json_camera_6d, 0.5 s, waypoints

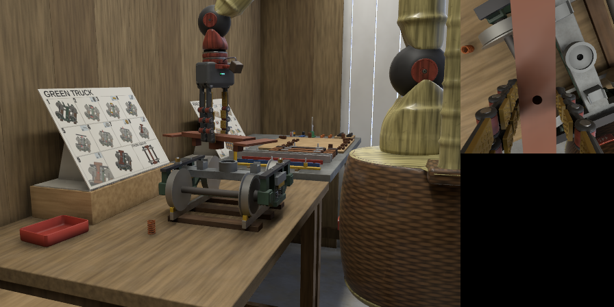R -36 -52 1124, 1 99 15, 72 -11 69, 43. Base. Camera 364, -1 -99 -16
{"arm": {"position": [-0.036, -0.052, 1.124], "rotation": [-0.696, -0.098, 0.711, 0.718, -0.111, 0.687], "gripper": 0.043}, "base": [0.000, 0.000, 0.000]}

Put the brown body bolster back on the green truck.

{"arm": {"position": [-0.009, -0.032, 1.199], "rotation": [-0.917, -0.050, 0.395, 0.398, -0.141, 0.906], "gripper": 0.034}, "base": [0.000, 0.000, 0.000]}
